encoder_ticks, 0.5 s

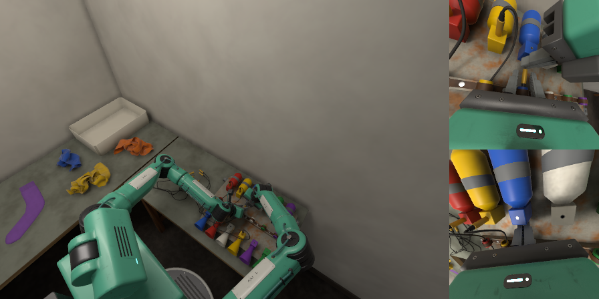R joints 98 11 -128 73 -51 46 34, 665 0 31, -4 31 -95, 14 -94 -32, 2. L joints 71 23 -98 105 21 -73 -67, 629 0 34, 72 -13 -68, 14 -94 31, 26. Torso joints 629. Base. Camera 154 -285 1145, 48 44 -76, 69 -73 1
3165,2172,591,2877,1465,2577,2435,2,2855,2307,933,3240,2284,1222,1283,26,629,0,0,2048

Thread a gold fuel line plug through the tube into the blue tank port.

3165,2172,592,2876,1466,2578,2435,22,2855,2306,933,3240,2284,1222,1283,0,629,0,0,2048
